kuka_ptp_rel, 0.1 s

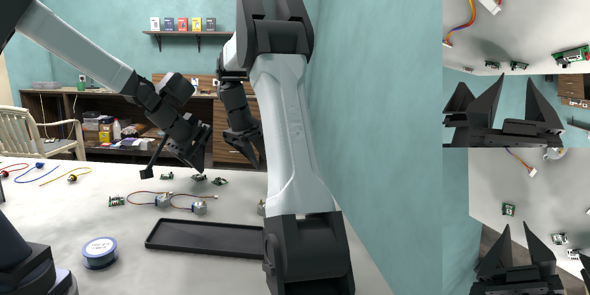R joints 21 35 74 70 109 -19, 445 -226 868, 14 -30 -94, -61 72 -32, 28. L joints 42 29 96 9 91 2, 452 -51 837, 54 -46 -70, 64 77 -1, 46. Camera -183 -252 1092, 94 19 -29, 21 -98 2

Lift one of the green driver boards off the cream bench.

L: PTP_REL {A1 -0.03, A2 0.64, A3 -0.04, A4 0.00, A5 0.00, A6 0.00}
